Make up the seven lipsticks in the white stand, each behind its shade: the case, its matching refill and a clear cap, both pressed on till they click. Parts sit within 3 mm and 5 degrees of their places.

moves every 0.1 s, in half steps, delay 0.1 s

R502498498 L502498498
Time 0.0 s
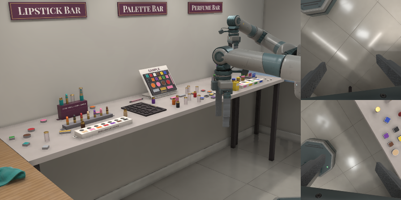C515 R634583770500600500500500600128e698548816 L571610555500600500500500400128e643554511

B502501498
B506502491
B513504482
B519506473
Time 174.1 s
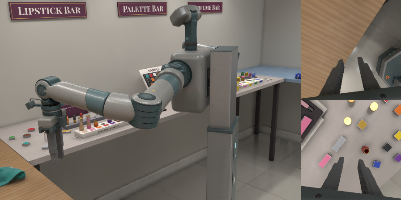C515 R568628832500600500595500469036e636576784 L414626507500600500513500599035e494575486

R566538504500538500500e539516462
R552530502500530500500e527514473
R534520500
R518510500502510500500
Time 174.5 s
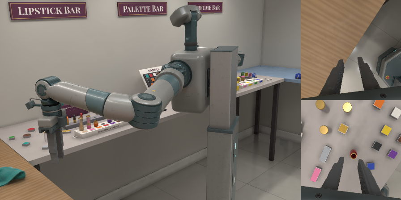C515 R579635833500600500586500449036e642578778 L414626507500600500513500599035e494575486

R508504499
R504500498
R502500498500500500500
hold
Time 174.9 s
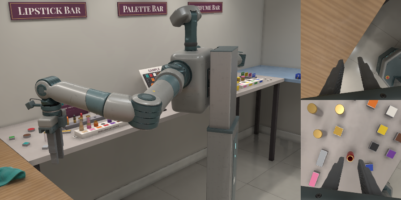C515 R581636833500600500584500445036e644579777 L414626507500600500513500599035e494576486

hold
R500516498
R498540498
R498564498e500510498
R496576498e498512500
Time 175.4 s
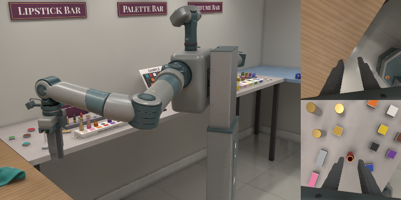C515 R581638833500600500584500445036e644579777 L414626507500600500513500599035e494576486

R496572498e498512500
R498558498500500500500
R498536498
R500518498
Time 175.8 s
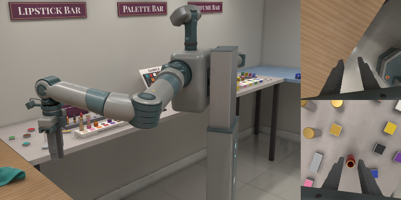C515 R580650833500600500584500445036e644580776 L414626507500600500513500599035e494575486

hold
hold
hold
R502500500500500500464
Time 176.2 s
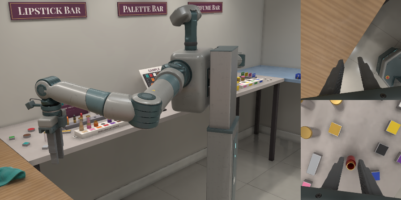C515 R580652833500600500584500445036e643581777 L414626507500600500513500599035e494575486

hold
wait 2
R500496500
R500476500
R500448498500498500500
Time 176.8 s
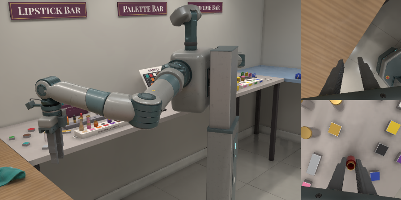C515 R580652833500600500584500445023e643581777 L414626507500600500513500599035e495575486

R495412495500492500500e500490502
R489384491500484500500e493486509
R472372481500480500500e488470515
R453372470500478500500e481442524
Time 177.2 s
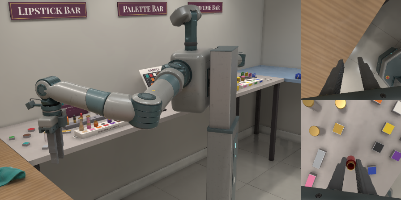C515 R579641832500600500586500448023e643579777 L414626507500600500513500599035e494575486

R427394453500476500500e472440531
R405420438498476500500e459458539
R388450426498476500500e450480544
R383474421498476500500e442490549
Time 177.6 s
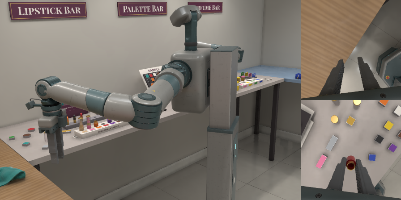C515 R570623826500600501591500459023e640571781 L414626507500600500513500599035e494576486

R381488417498478500500e436494551
R379496415498478502500e429496552
R380498411500478502500
R382498409500476502500
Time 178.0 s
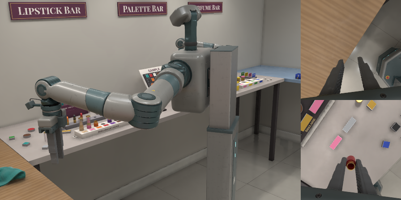C515 R551620814501600500596499471023e630570789 L414626507500600500513500599035e494575486

R382498407500476502500
R384498406498476502500
R386500406498476500500
R389500404498478500500
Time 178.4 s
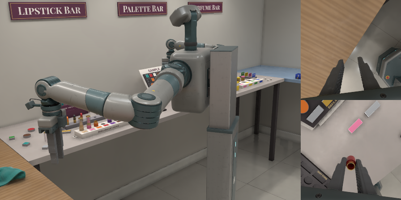C515 R532620799500600501599500484023e615569797 L414626507500600500513500599035e494575486

R389500402498478502500
R389498400500478502500e361490538
R391498398500476502500e355486531
R394498397500476502500
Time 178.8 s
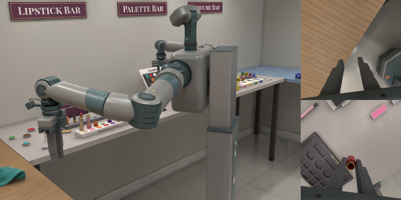C515 R514620784500600500600500496023e595568805 L414626507500600500513500599035e495575486

R394498395498476502500
R396498395498476500500
R398498393498476500500
R400500391500478500500
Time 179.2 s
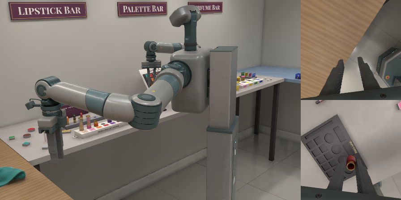C515 R497620767500600500600500509023e570566808 L414626507500600500513500599035e495576486

R400498389500478502500e337486478
R403498388500478502500
R405498386498476502500
R405500386498476502500
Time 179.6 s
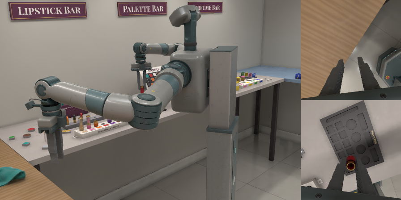C515 R481620750501600500598499521023e544564805 L414626507500600500513500599035e495575486

R407500384500476502500
R409498384500478502500e355490432
R412498381500476502500e360492425
R414498381500476502500e367492418
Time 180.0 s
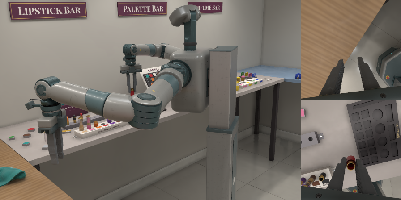C515 R466620731501600500594499534023e519563796 L414626507500600500513500599035e495575486

R414498379500476502500e372494410
R416498379498478502500e380496405
R418498377498478502500e385498398
R420498376498478502500e394496395
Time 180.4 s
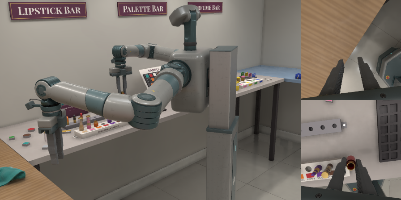C515 R452620712501600500589499546023e499561782 L414626507500600500513500599035e495575486

R422500374500476502500
R422502374500476502500
R426510374500476502500
R430522377500478502500
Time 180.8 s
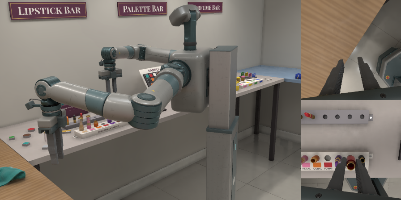C515 R439620692501600500583499556023e483561765 L414626507500600500513500599035e495575486

R445550401500480502500
R464578433500486502500
R482586466
R493578487498496502500
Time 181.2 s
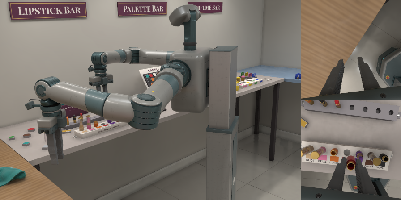C515 R429627675501600501576499565023e472564748 L414626506500600500513500599035e495575486

R500554496
hold
hold
hold
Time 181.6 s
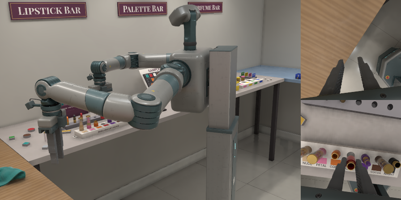C515 R428637673500600500575500567023e471571747 L414626507500600500513500599035e495575486

hold
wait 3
R504496502
R506496503
hold
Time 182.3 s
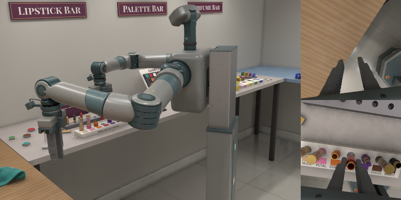C515 R428637673500600500575500567023e471571747 L414626507500600500513500599035e495575486

hold
hold
R500516502
R498534502
R500544502
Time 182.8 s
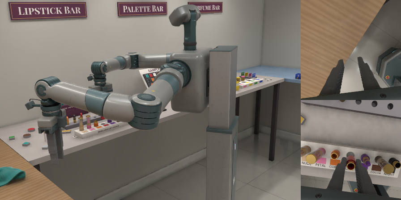C515 R428637673500600500575500567023e472571747 L414626507500600500513500599035e495575486

R500542502
R502534500
R502530502
R504528500
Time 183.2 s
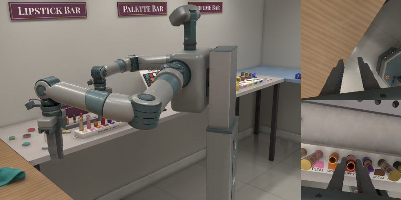C515 R428644674500600500575500567023e472575747 L414626507500600500513500599035e495575486

R504526500
R504518500
hold
hold
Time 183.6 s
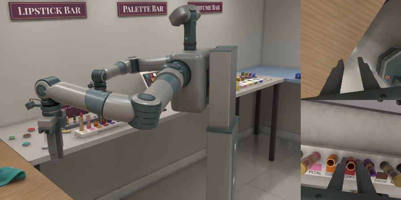C515 R428649674500600500575500567023e472578747 L414626507500600500513500599035e495575486

hold
hold
R502500502500500500513 L501498528
R502496502 L497498560
R502472502 L492498600
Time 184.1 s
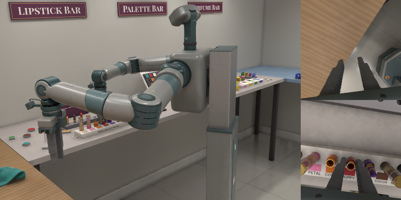C515 R428649674500600500575500567037e472578747 L414626507500600500513500599035e495575486

R502440502 L489498626500498500500
R502402500 L489500642
R505378505 L490500650
R522378531 L490500652502498500500
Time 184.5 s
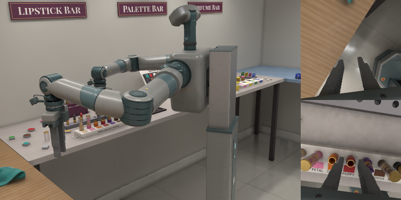C515 R428642674500600500575500567036e472574747 L412626524500600500512500599035e488572488

R541396561 L490500652
R561428594 L490498654
R573456615 L489498656500498500500
R580478624 L487498656e395472566
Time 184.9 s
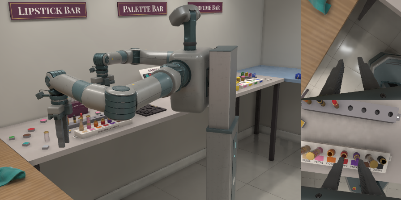C515 R432625681500600500575500567036e476564755 L409627548500600500512500599035e474569494

R581490629 L488500654e395472572
R583496629 L488500652502498500500e396470580
R583498629 L488500652e397472588
R583498629 L488498652502498500500e398472597
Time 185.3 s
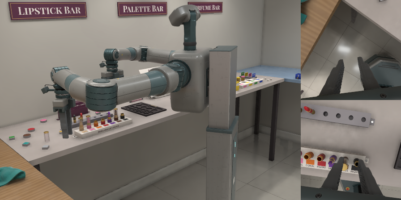C515 R444623701500600499575501567036e489564773 L406627572500600499511501599035e457565505

R583500629 L488498652e401472605
R583500629e624500587 L490500652
R583500629 L490500654502498500500
R583498629 L488500654
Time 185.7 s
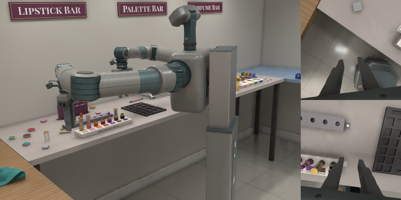C515 R456623721500600499575501567036e508565789 L404627596500600500510500600035e441560520

R583498629 L488500654
R583498627 L488500652500498502500
R582500627 L488500652500498502500e435486639
R580504622 L488500652e442486644
